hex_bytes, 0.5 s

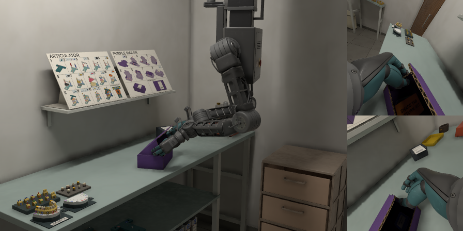R -22 537 2113, -82 56 -14, -3 20 98, 25, tips 16 27 124, 24 67 125, 6 67 125, -10 40 66. L -95 574 1900, -69 57 45, 43 -19 88, 0, tips 15 -38 124, 23 -51 126, 6 -53 124, -10 -43 55. Base. Camera 671, 0 20 98, 100 0 0

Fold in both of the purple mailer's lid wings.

98A8C47116A372D430BCD800800800800800800800800800800800800800800800800800800FFF800800800800800800800800800800800800800800800
